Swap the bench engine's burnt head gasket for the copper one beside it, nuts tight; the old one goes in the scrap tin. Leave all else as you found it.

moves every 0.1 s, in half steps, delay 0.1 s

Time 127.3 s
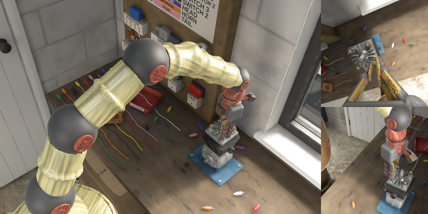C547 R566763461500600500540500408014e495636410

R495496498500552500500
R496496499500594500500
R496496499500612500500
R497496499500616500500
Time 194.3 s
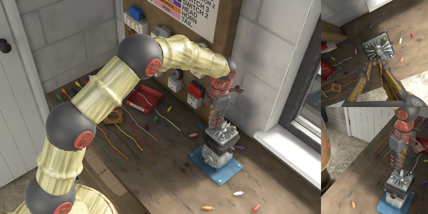C547 R556764473500600500524500403020e490636415

R494496496498616501500
R497496499499616503500
R498496501501614502500
R497498499500614500500
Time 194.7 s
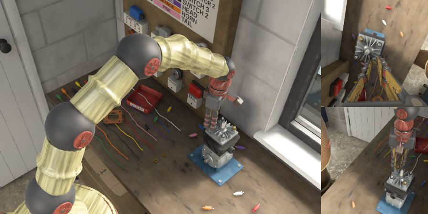C547 R556764473500600500433500426020e490636415

R497496497500616500500
R497496497500616500500
R497496497500616500500
R497496499501616502500
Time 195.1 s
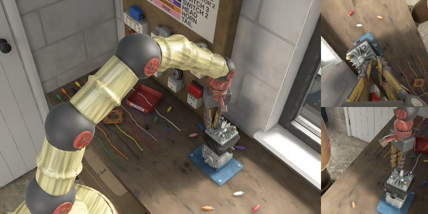C547 R555764473500600500400500504020e490636415

R497496499501614502500
R497496499499614503500
R497496499498616501500
R497496499500616500500
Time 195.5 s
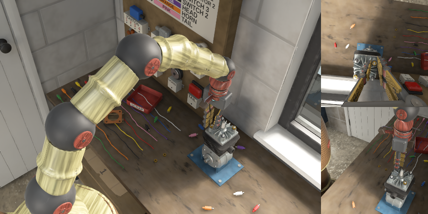C547 R556764473500600500431500572020e490636415

R497496499500614500500
R497496497500614500500
R497496499500616500500
R497496499501616502500
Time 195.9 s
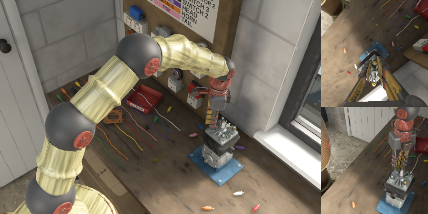C547 R556764473500600500521500598020e490636415

R497496499501616502500
R497496497500616500500
R497496497500614500487
R496496499500614500500
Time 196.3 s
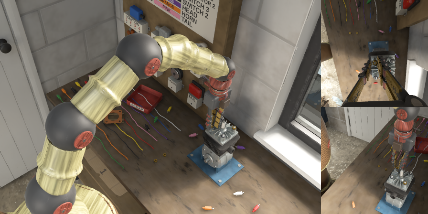C547 R556764473500600500583500555020e490636415

R497496499500608500500
R497496499500568500500
hold
hold
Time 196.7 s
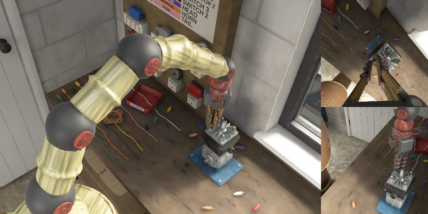C547 R556764473500600500600500496013e490636415

hold
R495496498500500500500
hold
hold
R495496498500452500500
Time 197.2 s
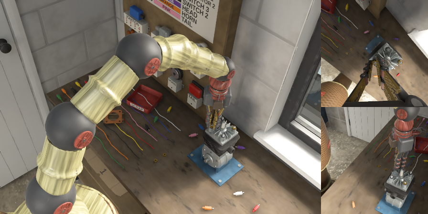C547 R556764473500600500600500496012e490636415

R495496498500402500500
R495496498500384500500
R495496498500384500500
R495496498500384500500
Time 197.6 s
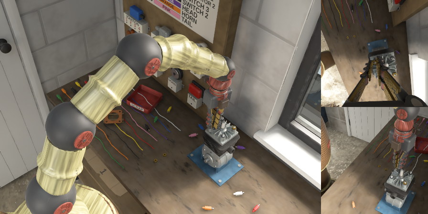C547 R556764473500600500580500560012e490636415

R495496498500384500500
R495496498500384500500
R495496498500382500500
R495496498500382500500
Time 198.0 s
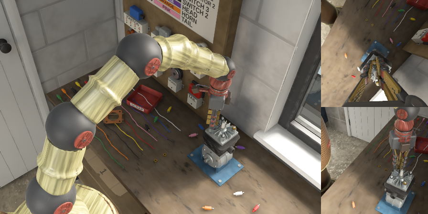C547 R556764473500600500506500600012e490636415

R494496496500384500500
R494496496500384500500
R494496496500382500500
R494496496500382500500
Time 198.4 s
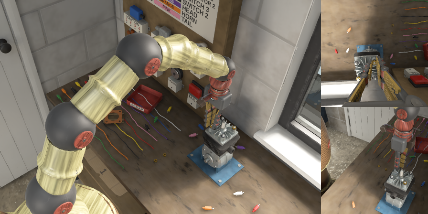C547 R556763474500600500420500560012e490636415

R494496496499384498500
R494496496499384498500
R494496496499382498500
R496496495499382498500
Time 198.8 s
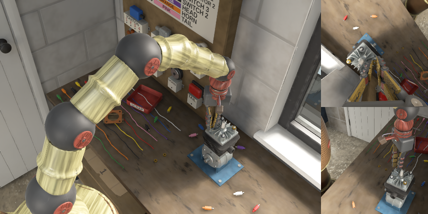C547 R556763474500600501403500478012e490636415

R496496495499384498500
R496496495497384499500
R496496495497382499500
R497496497500382500500
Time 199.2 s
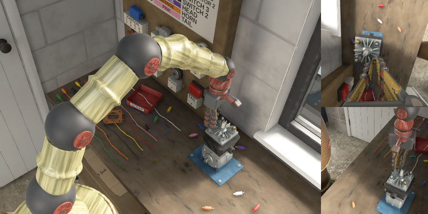C547 R556763473500600500445500417012e490636415

R497496497500384500500
R497496497499384498500
R497496497499390498510
R497496497500430500508
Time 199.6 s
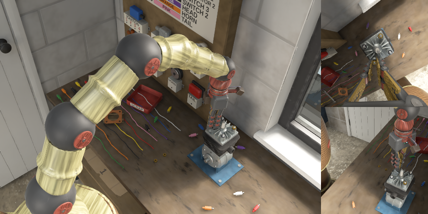C547 R556763473500600500529500404012e490636415

R497496497500474500500
hold
R497496499500510500500
R497496499500552500500
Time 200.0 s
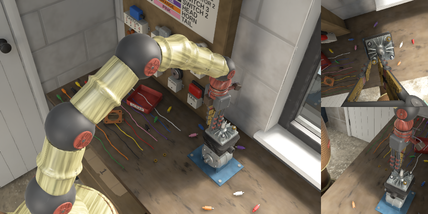C547 R555763473500600500547500412022e490636415

R497498499500594500500
R497496499500612500500
R497496499500616500500
R497496499500616500500
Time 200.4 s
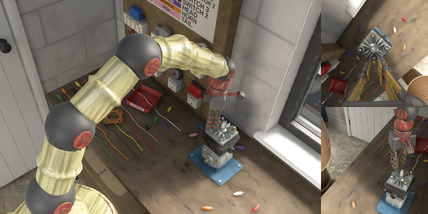C547 R556763473500600500481500402020e490636415

R497496499500614500500
R497496499500614500500
R497496499501616502500
R497496497501616502500
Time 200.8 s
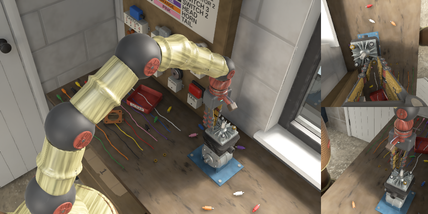C547 R556763473500600500413500452020e490636415

R497496497500616500500
R497496499498616501500
R497496499501614502500
R497496499500614500500
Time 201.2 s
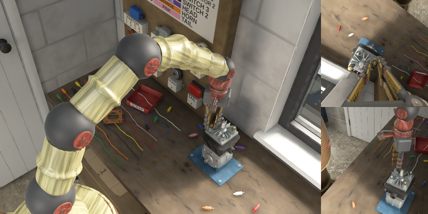C547 R556763473500600500407500536020e490636415

R497496497500616500500
R497496499501616502500
R497496499501616502500
R497496499500614500500
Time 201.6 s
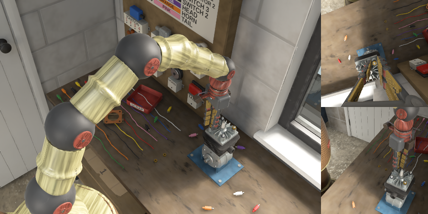C547 R556763473500600500468500595020e490636415

R497496499500614500500
R497496497501616502500
R497496497501616502500
R497496499500616500500
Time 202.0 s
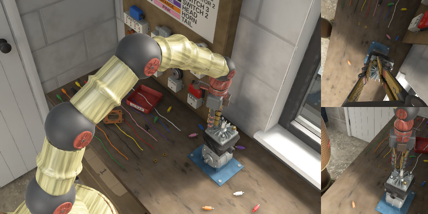C547 R556763473500600500552500585020e490636415

R497496499500614500487
R496496499500614500500
R497496499501608502500
R497496499501568502500
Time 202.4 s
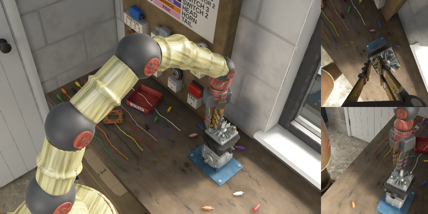C547 R556763473500600500599500516020e490636415

R497496497500524500500
hold
hold
hold
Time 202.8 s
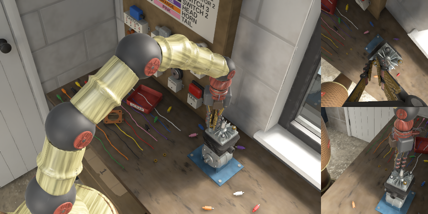C547 R556763473500600500600500496013e490636415

hold
R495496498500450500500
R495496498500402500500
R495496498500386500500
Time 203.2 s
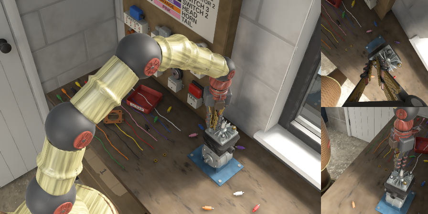C547 R556763473500600500598500521012e490636415

R495496498499384498500
R495496498499382498500
R495496498500382500500
R495496498500384500500
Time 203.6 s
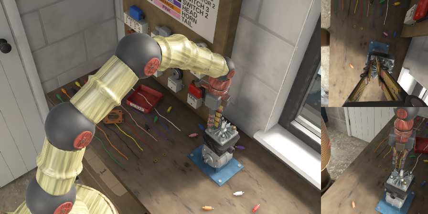C547 R556763473501600500547499588012e489636415

R495496498500384500500
R495496498500382500500
R495496498500382500500
R495496498499384498500
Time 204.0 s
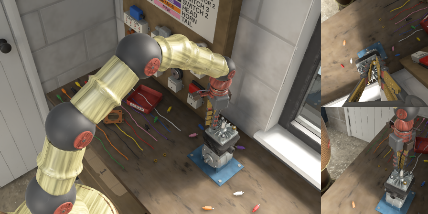C547 R556763473500600501463499593012e490636415

R494496496499384498500
R494496496499382498500
R494496496498382501500
R494496496498382501500
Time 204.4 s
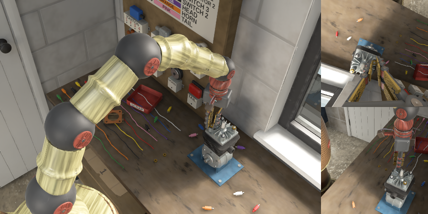C547 R556763473501600501405500532012e489635415

R494496496499382498500
R496496495499384498500
R496496495499384498500
R496496495500382500500
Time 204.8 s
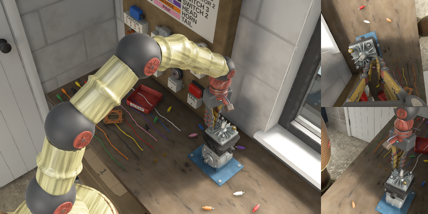C547 R556763473500600500415501448012e490636415

R497496497499382498500
R497496497499384498500
R497496497499384498500
R497496497499384498500
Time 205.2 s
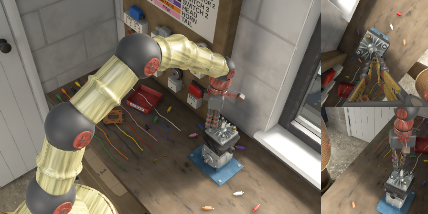C547 R556763473500600500496500400012e490636415

R497496497499390498510
R497496497500430500508
R497496497500474500500
hold
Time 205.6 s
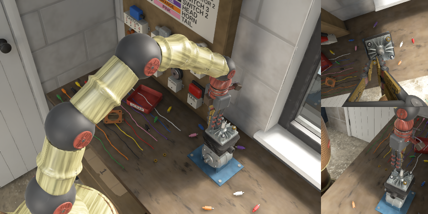C547 R556763473500600500548500412014e490636415

R497496499500510500500
R497496499500552500500
R497498499500594500500
R497496499500612500500
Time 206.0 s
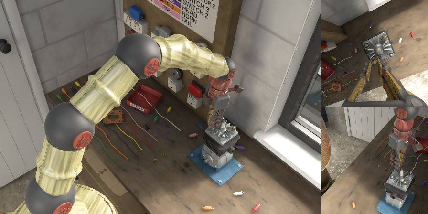C547 R556763473500600500523500403020e490636415

R497496499500614500500
R497496499500616500500
R497496499501616502500
R497496499501616502500
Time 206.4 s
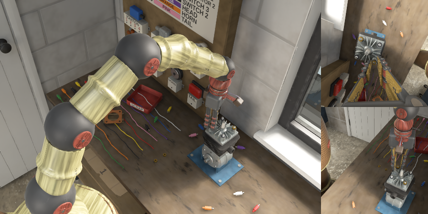C547 R556763473500600500441500419020e490636415

R497496499498616501500
R497496497498614501500
R497496499500614500500
R497496499500616500500
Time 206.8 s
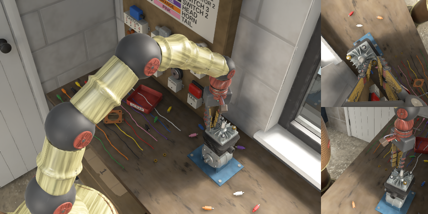C547 R556763473500600500400500493020e490636415

R497496497501616502500
R497496497501616502500
R497496499500614500500
R497496499500614500500
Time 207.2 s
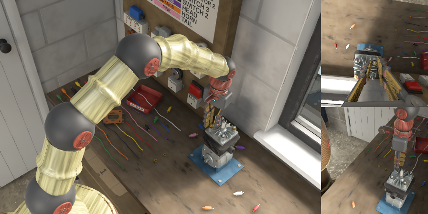C547 R556763473500600500431500572020e490636415

R496496499500616500500
R497496499500616500500
R497496499501614502500
R497496497501616502500
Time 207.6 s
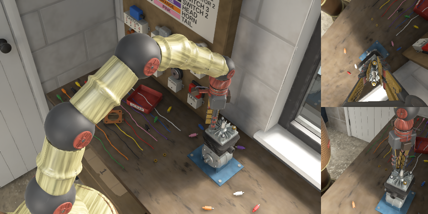C547 R556763473500600500521500598020e490636415

R497498497500616500500
R497496499500614500500
R496496499500614500487
R497496499500616500500
